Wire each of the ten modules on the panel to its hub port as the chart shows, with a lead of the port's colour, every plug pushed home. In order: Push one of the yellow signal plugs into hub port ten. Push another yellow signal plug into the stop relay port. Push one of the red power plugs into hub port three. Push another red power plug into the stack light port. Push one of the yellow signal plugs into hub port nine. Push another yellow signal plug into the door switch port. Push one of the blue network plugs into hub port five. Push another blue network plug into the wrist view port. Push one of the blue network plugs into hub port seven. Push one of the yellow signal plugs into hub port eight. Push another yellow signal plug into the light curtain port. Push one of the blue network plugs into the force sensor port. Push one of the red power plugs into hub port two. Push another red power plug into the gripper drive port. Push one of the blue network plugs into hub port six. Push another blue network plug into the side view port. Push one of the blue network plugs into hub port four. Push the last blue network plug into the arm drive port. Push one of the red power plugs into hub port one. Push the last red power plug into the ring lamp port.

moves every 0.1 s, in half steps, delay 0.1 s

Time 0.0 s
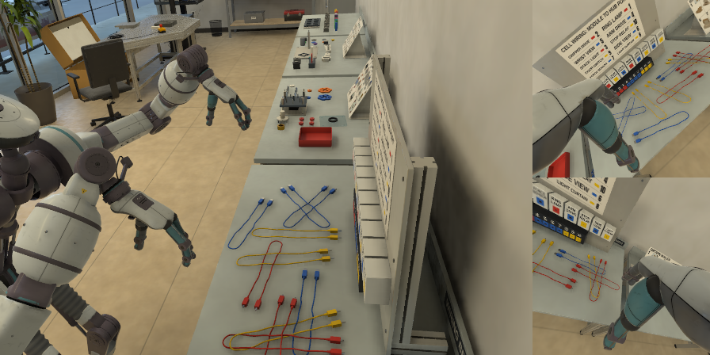C531 R428667449500600500594500465119t521487652i530630654m506630655e354676375 L455652605501600500406501535119t521514652i530370654m506370654e367671675

hold
R500492500 L500494500
R500476500e497476501 L497478501e503484499
R497458501e493458501 L497458501e501468498
R497444501499500497500e493450506 L497444501499500497500e498452499
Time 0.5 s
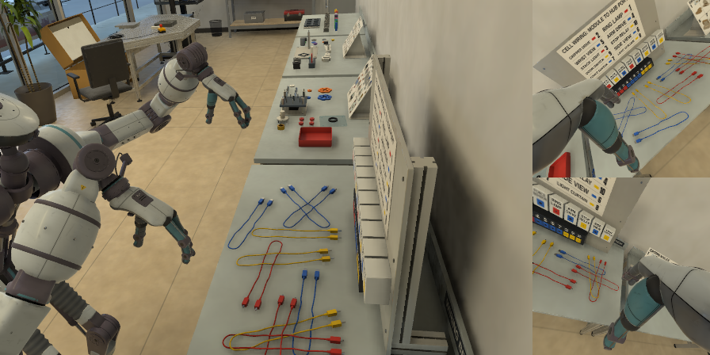C531 R428663449500600500594500465119t521487652i530630654m506630655e354674375 L455649605501600500406501535119t521514652i530370654m506370654e368670675

R497442501e496454509 L498442499e495442502
R498444499e498456510 L498444499e494440504
R500454500e496464509 L500454500e494446504
R502466501e495472511 L503466499e495456502
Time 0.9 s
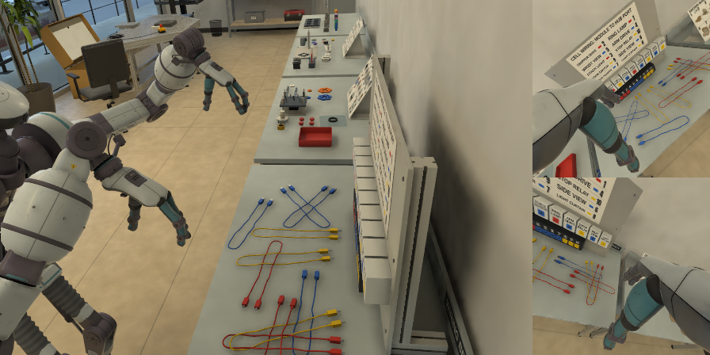C531 R427651449501600500594499465119t521487652i530630654m506630655e353663377 L454637606502600500406502535119t521514652i530370654m506370654e367657676

R503480499e488478508 L504478500e496468500
R503500499501500503500e487492505 L504496500502500501500e499488497
R503508499 Le501500498
hold
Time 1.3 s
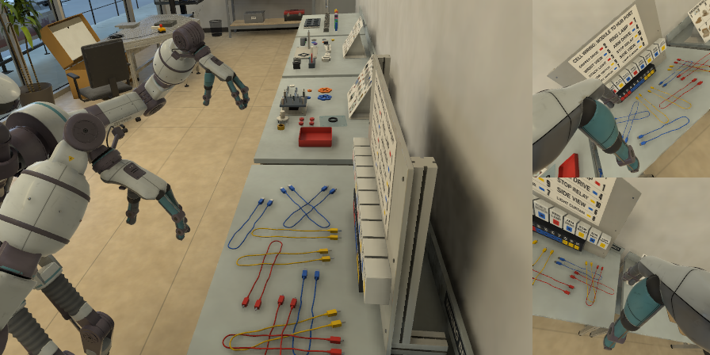C531 R428648449500600500594500465119t521487652i530630654m506630655e351659379 L455633606501600500406501535119t521514652i530370654m506370654e366650676

hold
L500496500498500499500
hold
B502503502
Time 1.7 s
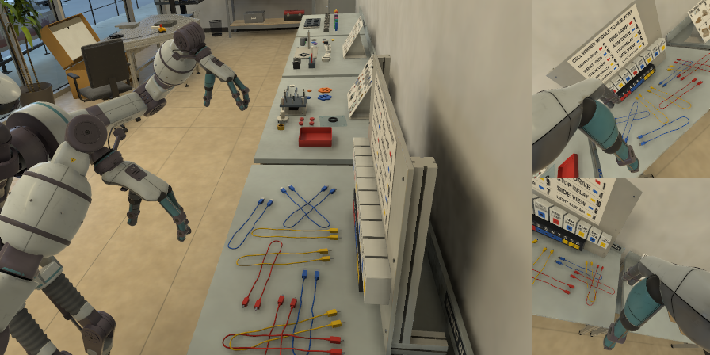C531 R428648449500600500594500465119t521487652i530630654m506630655e351659379 L455634605501600500406501535119t521514652i530370654m506370654e366651676

L500498500 B505507504
B509512507
B513518510
B516523513
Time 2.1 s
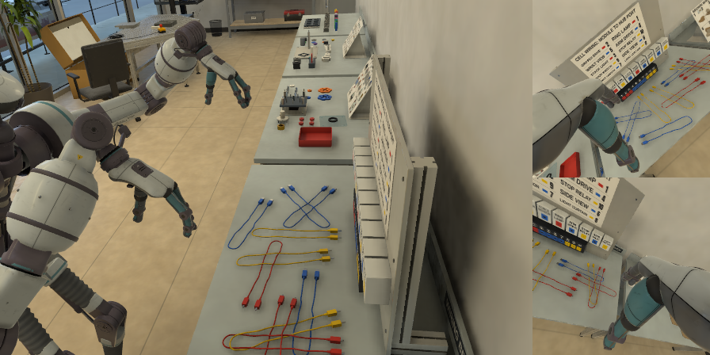C531 R432648453500600500594500467119t521487652i530630654m506630655e355659381 L457633610501600500406501534119t521514652i530370654m506370654e367651678

B518526516
B521530518
B523533519
B524535520
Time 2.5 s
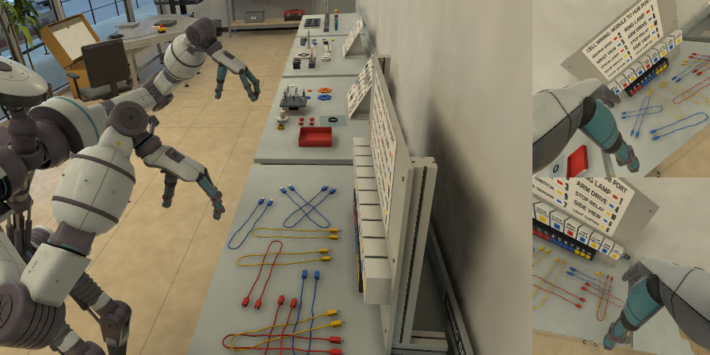C531 R448648469500600500596500471119t521487652i530630654m506630655e373659393 L465633627501600500404501529119t521514652i530370654m506370654e371651690

B525536522
B526538522
B527538522
B526537521
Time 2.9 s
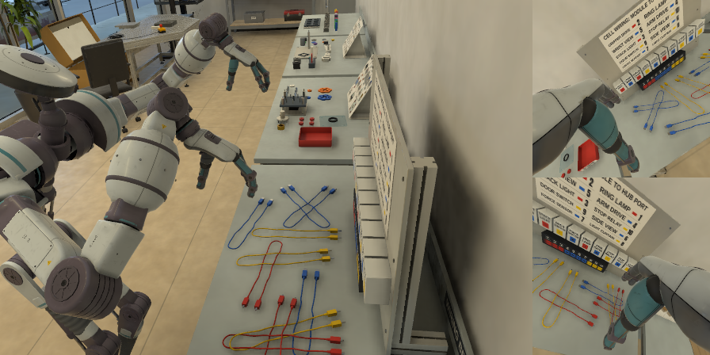C531 R467648491500600500597500478119t521487652i530630654m506630655e397659410 L474633650501600500403501523119t521514652i530370654m506370654e376651706

B525535521
B523533520
B521531518
B519527516
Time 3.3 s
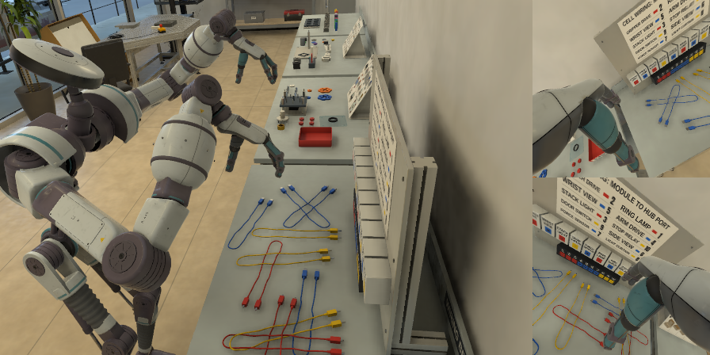C531 R484648514500600500599500484119t521487652i530630654m506630655e419659428 L481634672501600500401501517119t521514652i530370654m506370654e380651723

B516523513
B513518511
B509514508
B506508505
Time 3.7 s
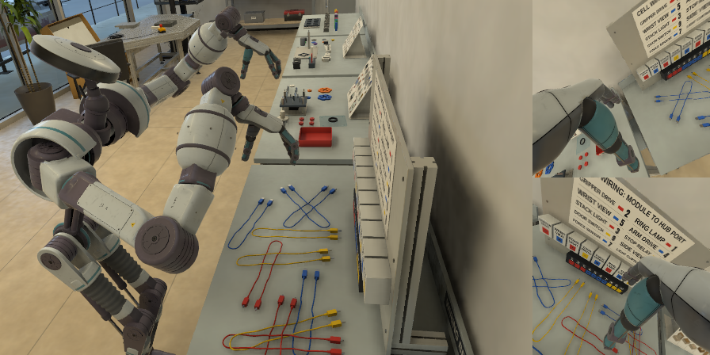C531 R494648528500600500599500487119t521487652i530630654m506630655e433659441 L485634687501600500401501513119t521514652i530370654m506370654e382651734

hold
hold
hold
hold
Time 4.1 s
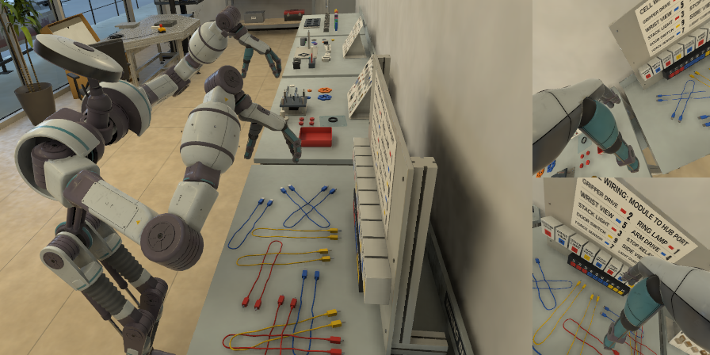C531 R495648530500600500599500488119t521487652i530630654m506630655e436659444 L485633688501600500401501513119t521514652i530370654m506370654e382651736

hold
hold
Rm500499500
Ri497500500m500482500
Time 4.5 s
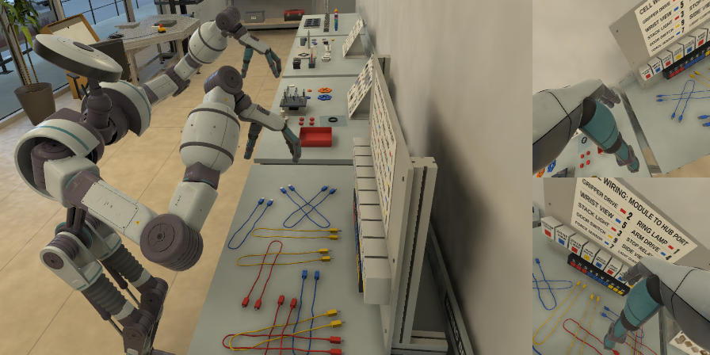C531 R495648530500600500599500488119t521487652i530630654m506630655e436659444 L485634688501600500401501513119t521514652i530370654m506370654e382651736

Ri494500500m500450485
Ri493500499m502434457
Rm503450443
Rm503478458
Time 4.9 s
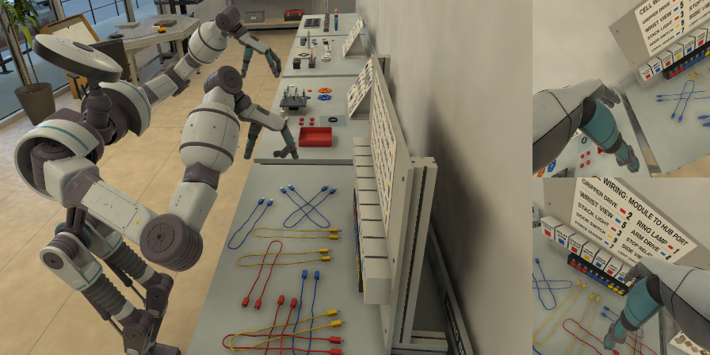C531 R494648530500600500599500488096t521486652i524629653m506576635e436659444 L485633688501600500401501513119t521514652i530370654m506370654e382651736

Ri499500500m501495482
Rm500499495
hold
hold
hold
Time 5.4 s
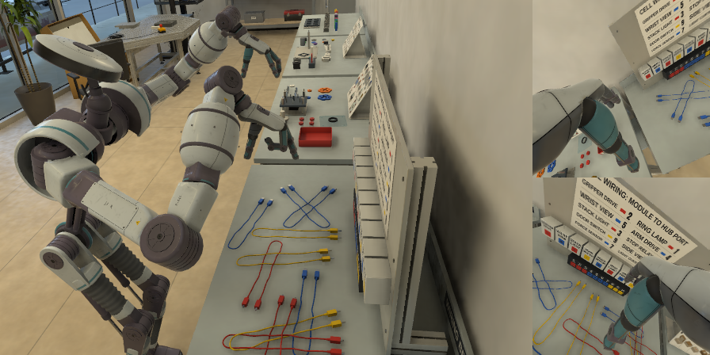C531 R495648530500600500599500488085t521486652i522629653m508554593e436659444 L485633688501600500401501513119t521514652i530370654m506370654e382651736

hold
Lm500501500
Li498500500m500515501
Li495500500m500553484
Li493500499m502569455
Li494500499m503551447
Lm502520463
